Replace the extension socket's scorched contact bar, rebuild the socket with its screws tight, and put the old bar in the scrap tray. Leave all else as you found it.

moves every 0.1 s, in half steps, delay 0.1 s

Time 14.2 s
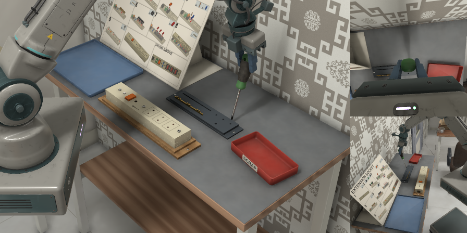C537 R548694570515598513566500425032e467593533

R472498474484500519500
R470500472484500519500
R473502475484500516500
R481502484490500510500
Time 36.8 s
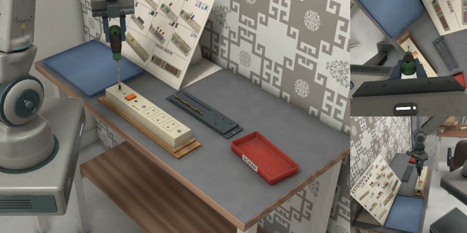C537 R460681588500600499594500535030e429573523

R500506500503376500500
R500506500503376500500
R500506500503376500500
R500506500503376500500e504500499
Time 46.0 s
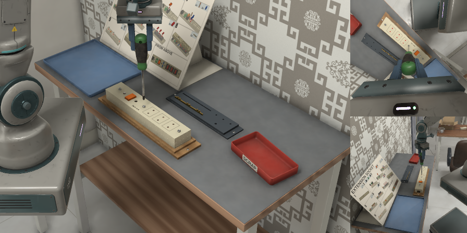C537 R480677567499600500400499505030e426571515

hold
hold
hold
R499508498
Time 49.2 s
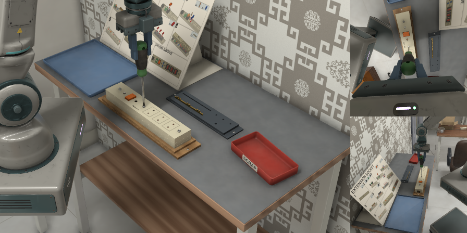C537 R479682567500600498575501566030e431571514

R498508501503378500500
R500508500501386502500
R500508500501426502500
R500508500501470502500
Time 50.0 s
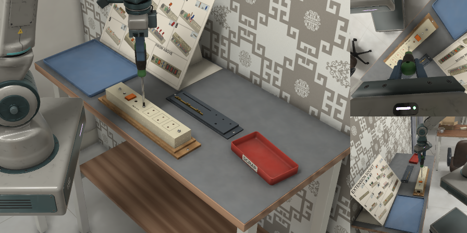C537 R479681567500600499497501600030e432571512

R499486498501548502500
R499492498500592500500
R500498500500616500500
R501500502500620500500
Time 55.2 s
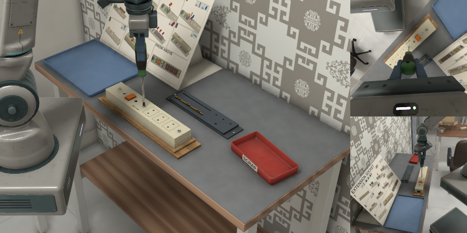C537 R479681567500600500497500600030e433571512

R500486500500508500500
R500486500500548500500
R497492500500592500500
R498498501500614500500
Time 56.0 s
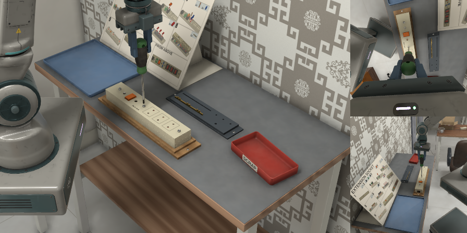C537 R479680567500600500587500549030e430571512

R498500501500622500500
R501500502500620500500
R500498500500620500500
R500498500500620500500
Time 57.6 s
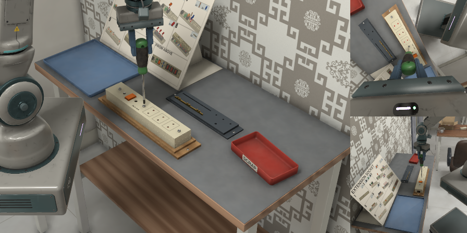C537 R479680567500600500400500492030e428571515

R500514497500520500500
R500510500500456500500
R500506503500408497500
R500506503500384500500
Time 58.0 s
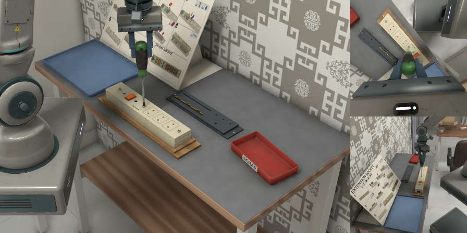C537 R479681567500600500402500483030e429571516

R501506502500378500500
R501506502502376499500
R500506500502376499500
R500506500502376499500
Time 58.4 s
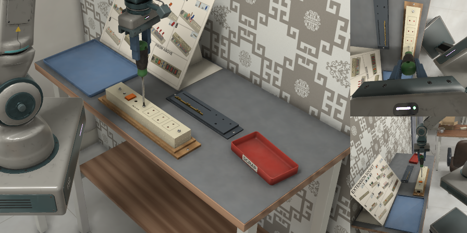C537 R479681567500600500449500414030e430571515

R501506502502376499500
R501506502502376499500
R501506502502378499500
R500506500502378499500
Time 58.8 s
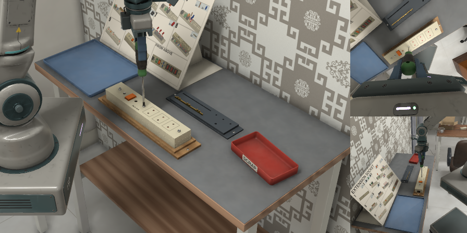C537 R479681567499600499543500410030e431571514

R500506500502376499500
R500506500502376499500
R501506502503376500500
R501506502501376502500
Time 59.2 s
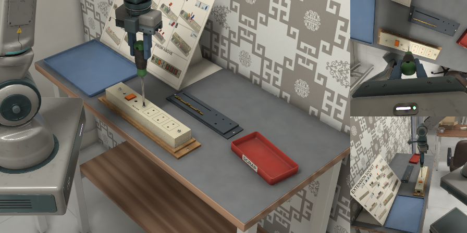C537 R479681567500600499593500464030e431571513

R500506500502378499500
R500506500502378499500
R502506499501376502500
R503506500501376502500
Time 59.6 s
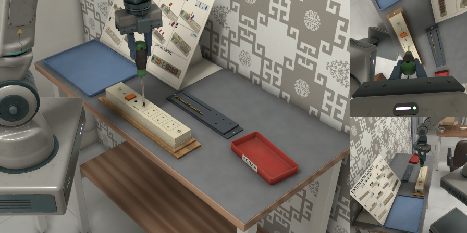C537 R479681567500600500588500548030e432571512

R503506500500376500500
R500506500500376500500
R500506500500384500500
R502506499500426500500
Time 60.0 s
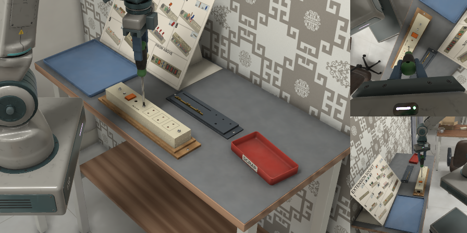C537 R479681567500600499519501598030e434571511

R502506499500470500500
hold
R500506500
hold
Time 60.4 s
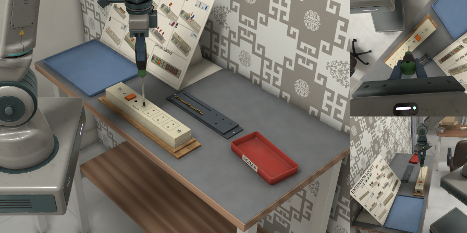C537 R479681567500600500497500600030e434571511

R500496500
R500488500500506500500
R500486500500546500500
R499492498500592500500
R497498500500616500500
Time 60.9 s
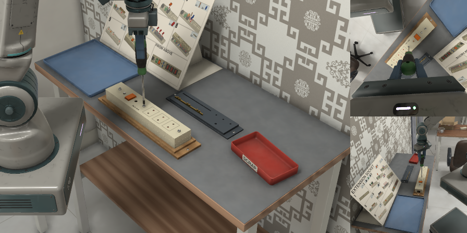C537 R479679567500600500519500598030e432571511

R498500501500620500500
R498498501500620500500
R500498500500620500500
R500500500499622498500
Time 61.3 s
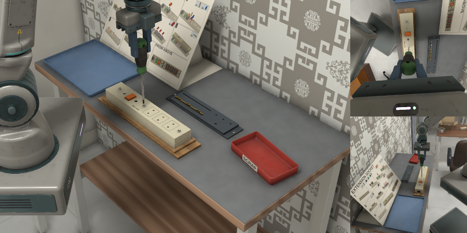C537 R479679567500600500587500549030e431571511

R498500501499622498500
R498500501500620500500
R500500500500620500500
R503500500500620500500
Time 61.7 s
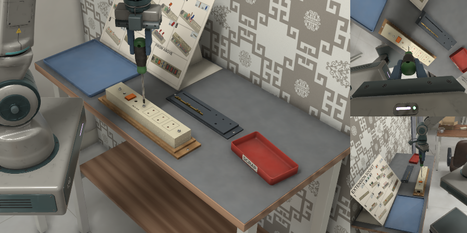C537 R479679567500600500597500475030e430571512

R501500502500620500500
R500500500500622500500
R500498500500622500500
R500498500500620500500
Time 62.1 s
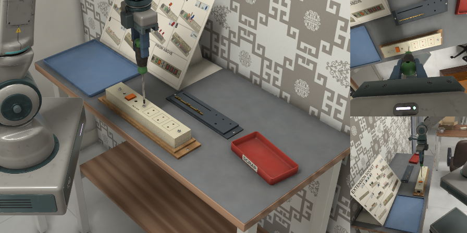C537 R479680567500600500533500406030e430571513

R501500502500620500500
R502500499500622500500
R502500499500622500500
R502498499499620498500
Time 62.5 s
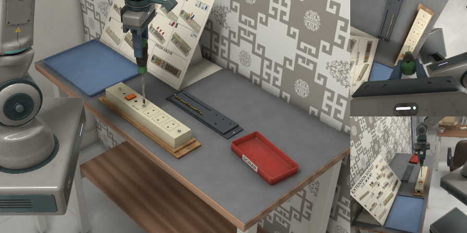C537 R479679567500600500459500409030e429571514

R500500500499620498500
R499502498500620500500
R500506497502614499500
R500512497500574500500
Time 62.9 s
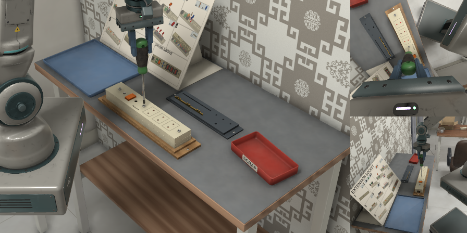C537 R479680567500600500404500472030e429571514

R500514500500520500500
R501510502500456500500
R501506502500408500500
R501506502502384499500
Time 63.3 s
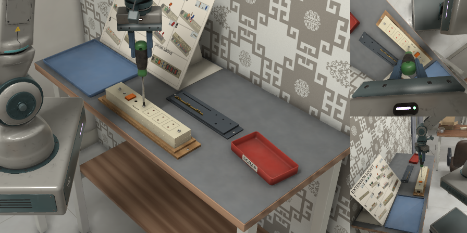C537 R479681567500600500401500483030e430571515

R501506502502378499500
R500506500502376499500
R501506502502376499500
R501506502502376499500
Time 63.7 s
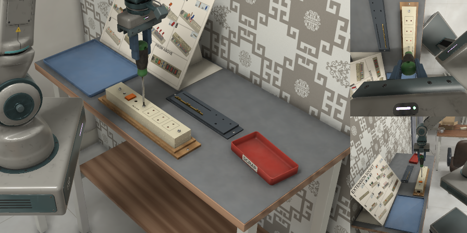C537 R479681567499600500440500420030e430571514

R501506502502376499500
R500506500502376499500
R500506500502376499500
R500506500502376499500
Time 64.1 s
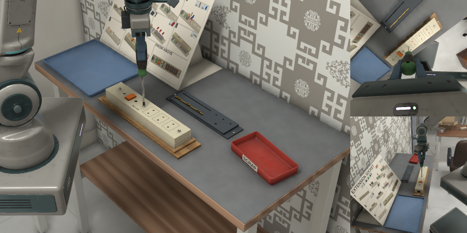C537 R479681567499600500533500406030e431571513

R501506502502378499500
R501506502502378499500
R500506500502376499500
R500506500503376500500
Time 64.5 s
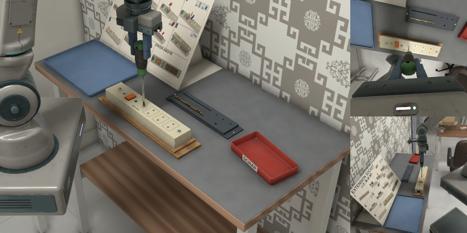C537 R479681567500600499593500464030e432571512

R500506500503376500500
R501506502500376500500
R501506502500376500500
R502506499501378502500
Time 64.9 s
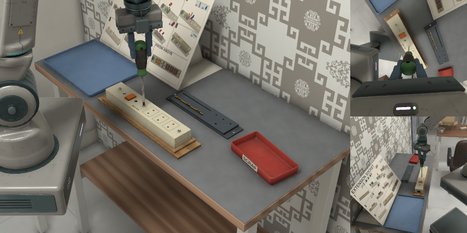C537 R479681567500600499587500549030e433571511

R502506499501378502500
R502506499500376500500
R500506500500384500500
R502506499500424500500
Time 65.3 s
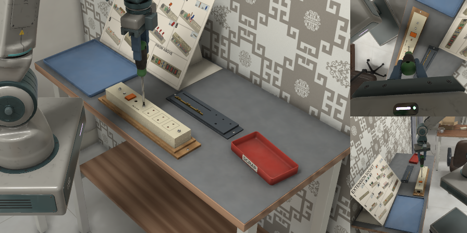C537 R479681567500600500520500598030e435571510

hold
R500506500500492500500
hold
hold
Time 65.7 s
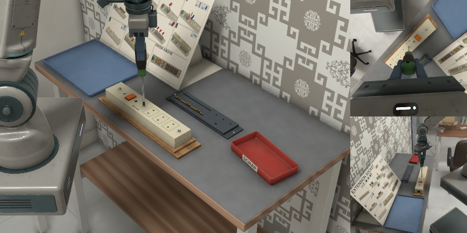C537 R479681567500600500497500600030e435572510

R500496500
R500488500500508500500
R500486500500548500500
R499492498500592500500
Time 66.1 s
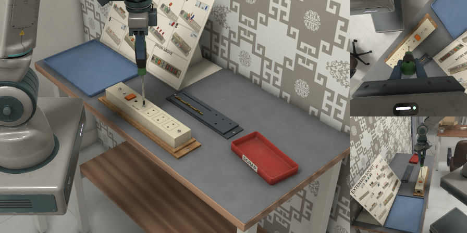C537 R479680567500600500503500600030e434571509

R500498500500614500500
R500500500500620500500
R498500501500622500500
R498498501500620500500
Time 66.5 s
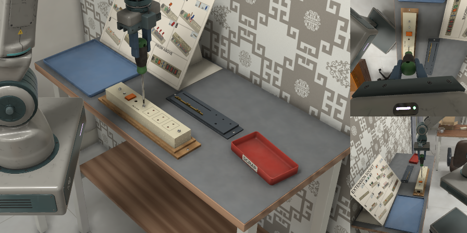C537 R479679567500600500575500566030e432571510

R498498501499620498500
R500500500499620498500
R500500500500620500500
R501500502500622500500
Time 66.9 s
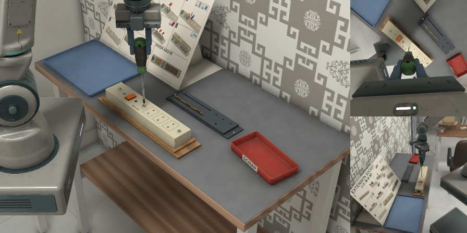C537 R479679567500600500599500486030e431571511

R501500502500622500500
R500500500500620500500
R500498500502620499500
R500498500500622500500
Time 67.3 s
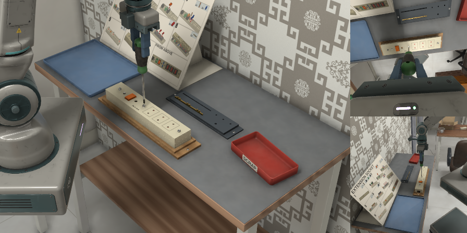C537 R479679567500600500544500410030e430571512

R500500500500622500500
R501500502500620500500
R502500499500620500500
R502500499500620500500
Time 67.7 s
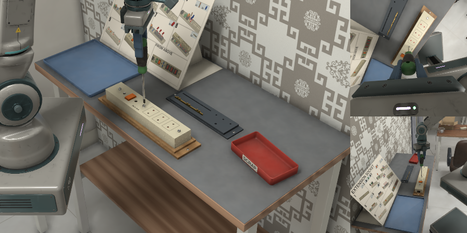C537 R479679567500600500469500405030e430571513

R502500499500620500500
R502500499500622500500
R500502497500622500500
R500506497499612498500
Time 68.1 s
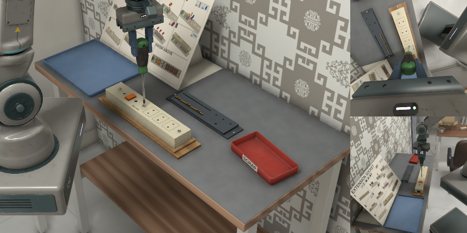C537 R480679567500600500407500463030e429571514

R499510498499572498500
R500514500500520500500
R500510500500458500500
R501506502500408500500
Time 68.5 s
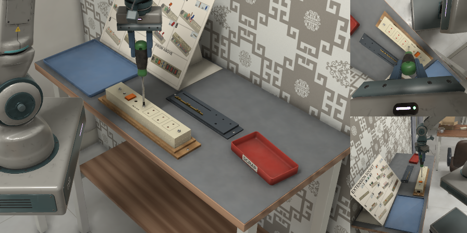C537 R479681567500600500400500492030e430571515

R501506502502382499500
R501506502502378499500
R501506502502378499500
R501506502502376499500
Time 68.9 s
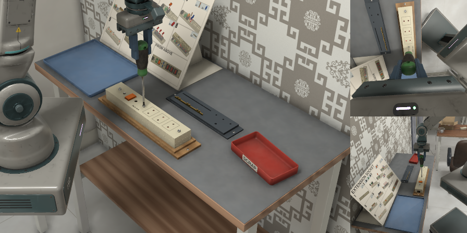C537 R479681567499600500440500420030e431571514

R501506502502376499500
R500506500502376499500
R500506500502376499500
R500506500502376499500
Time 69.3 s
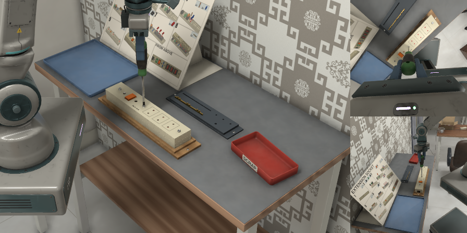C537 R479681567499600500512500401030e431571513

R501506502502378499500
R501506502502378499500
R501506502502376499500
R500506500502376499500
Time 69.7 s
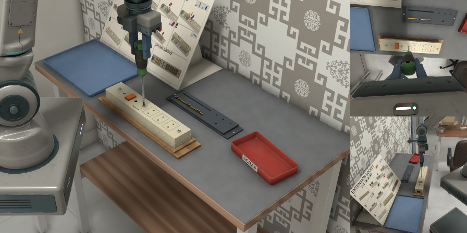C537 R479681567499600499583500445030e432571513

R500506500502376499500
R500506500503378500500
R502506499501378502500
R502506499501376502500
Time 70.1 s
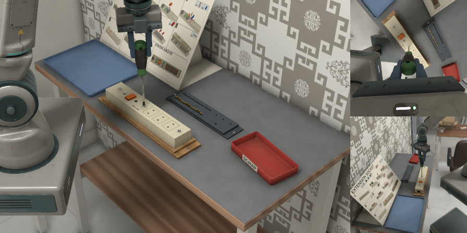C537 R479681567500600500596500528030e433571511

R500506500500376500500
R500506500500376500500
R502506499500376500500
R502506499501384502500
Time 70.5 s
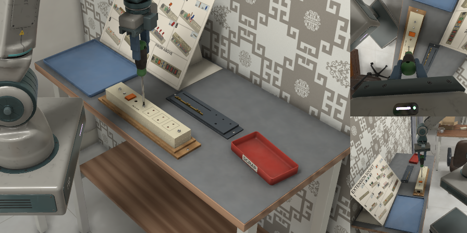C537 R479681567500600499540500592030e434571510

R502506499500426500500
R500508500500470500500
hold
hold
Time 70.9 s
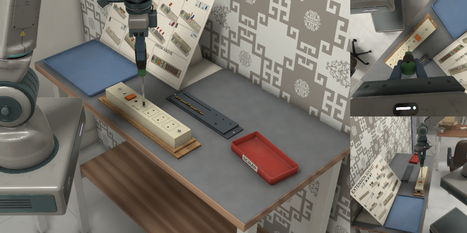C537 R479681567500600500498500600030e435572509

R500496500
R500486500500502500500
R502476496500518500500
R506474491500540500500
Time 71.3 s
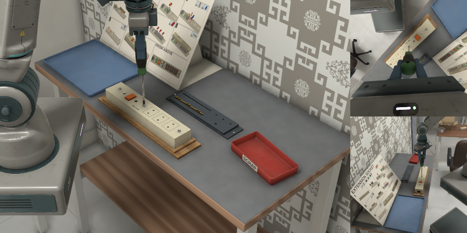C537 R479679566500600500503500600030e433571508

R512482486500570500500
R517492483500594500500
R519498482500606500500
R521498481499610498500
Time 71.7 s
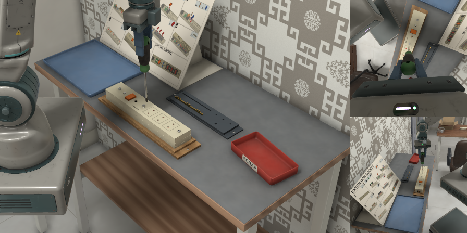C537 R482676563500600500560500580030e431571508

R519498479499610498500
R519500479500610500500
R519500479500612500500
R519500479500612500500
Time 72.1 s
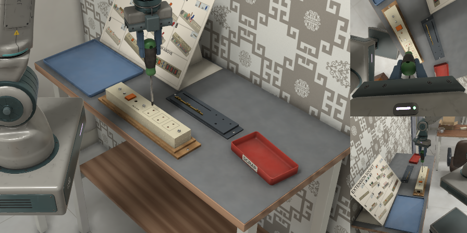C537 R486676559500600500597500523030e431570508

R518500480500612500500
R518500480500612500500
R521498481500610500500
R521498481500610500500
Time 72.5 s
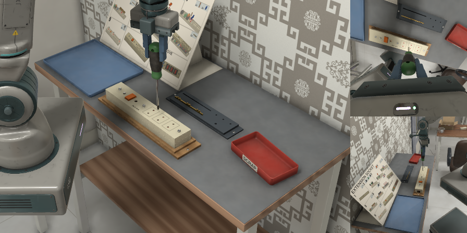C537 R490676555500600500584500445030e431571508

R518500480499612498500
R518500480499612498500
R518500480500612500500
R519500479500612500500
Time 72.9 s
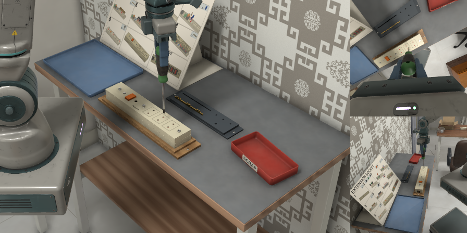C537 R494676551500600500519500402030e431571508

R519500479500612500500
R519498479500610500500
R519498479500610500500
R519500479499610498500
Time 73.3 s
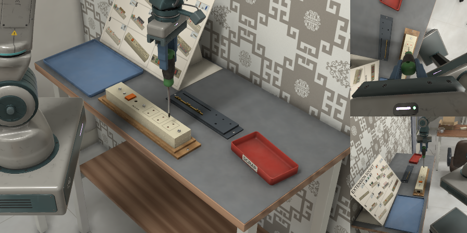C537 R498676546500600500435500424030e433571508

R518500480499612498500
R519500482502612499500
R519500482502610499500
R518500480500604500500
